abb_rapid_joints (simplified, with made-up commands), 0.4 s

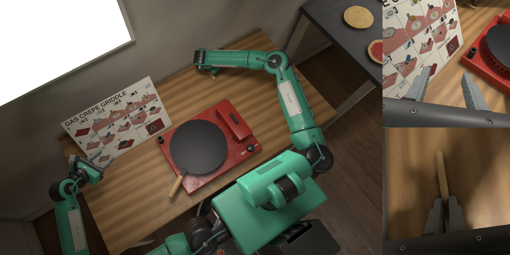R joints 100 20 -125 64 -93 88 -47, 738 -294 17, 0 -56 -83, -100 0 0, 10. L joints 114 90 -98 108 -48 65 -46, 519 414 259, 40 -70 -59, -87 -49 0, 50. Torso joints 599. Base. Camera 83 238 1280, 32 -16 -93, -53 -85 -4
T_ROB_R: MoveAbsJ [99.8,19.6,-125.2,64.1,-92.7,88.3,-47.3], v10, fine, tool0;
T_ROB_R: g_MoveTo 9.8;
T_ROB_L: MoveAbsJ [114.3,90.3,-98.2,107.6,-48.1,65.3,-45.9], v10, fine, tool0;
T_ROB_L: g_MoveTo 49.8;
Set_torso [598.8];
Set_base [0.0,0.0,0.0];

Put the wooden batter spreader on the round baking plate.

T_ROB_R: MoveAbsJ [105.6,21.3,-120.2,75.8,-90.0,89.8,-35.2], v300, fine, tool0;
T_ROB_R: g_MoveTo 0.0;
T_ROB_L: MoveAbsJ [114.4,90.4,-98.1,107.6,-48.1,65.3,-45.8], v10, fine, tool0;
Set_base [0.1,0.0,0.0];
